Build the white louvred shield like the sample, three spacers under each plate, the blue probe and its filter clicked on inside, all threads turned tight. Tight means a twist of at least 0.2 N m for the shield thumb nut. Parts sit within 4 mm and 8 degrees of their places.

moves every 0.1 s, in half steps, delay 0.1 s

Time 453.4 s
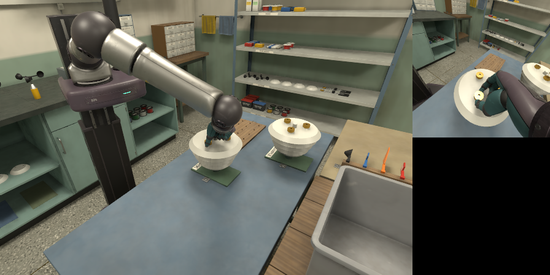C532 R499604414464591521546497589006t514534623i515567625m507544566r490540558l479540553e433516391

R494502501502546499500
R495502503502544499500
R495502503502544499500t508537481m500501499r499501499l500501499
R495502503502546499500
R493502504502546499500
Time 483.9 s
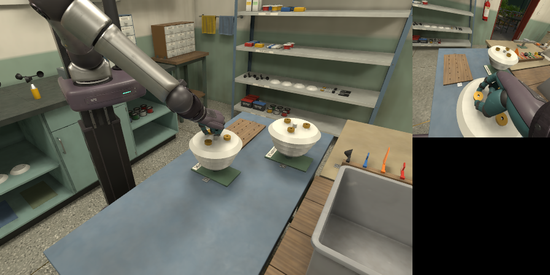C532 R501604432494591542598497521007t514532623i522565626m506544566r490542559l479541553e416496392

R494502506499546498500
R495502503502546499500t509531487m500500499r500501499l500500499
R493502504502546499500
R494502506502546499500t508534485i507468485m500500499r500501499
R494502506500546500500
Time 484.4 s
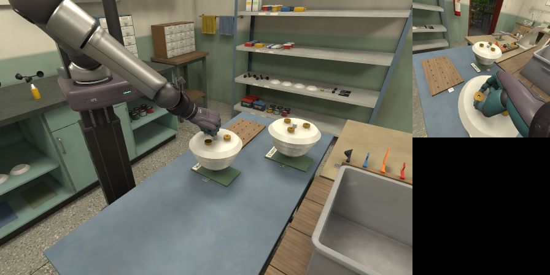C532 R501605432507591542600496492008t517531624i515564625m506544565r490542558l479541553e410498389

R494502506500546500500t508535484i507466484r500500499l500501499
R494502506500546500500t508536483i507465483m500500499
R494502506500548500500t509537482e483552475
R496502505500548500500t509538481i508464481r499500499e492554477
R497502506500548500500i508462480m500501499
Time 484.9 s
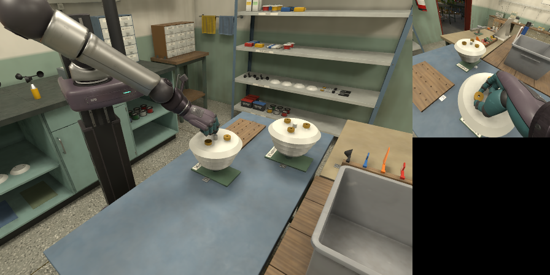C532 R500605432520591537592496461008t516531624i516565625m507544564r490542557l478542552e405505385

R497500506500546500500
R496500505500546500500
R496502505500548500500
R496502505499548498500t511539480r500501499e542544497
R496502505499548498500
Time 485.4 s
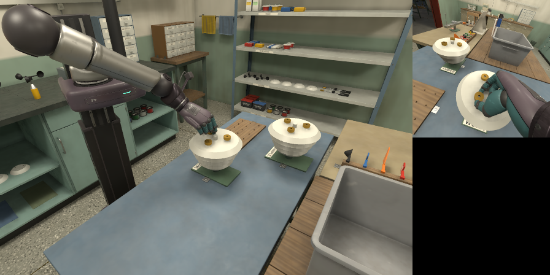C532 R500604433530591529575497434008t515531624i515565625m507545563r489542557l478542551e408513382

R496502505499544498500
R498502504500532500500
hold
hold
Rt513538481
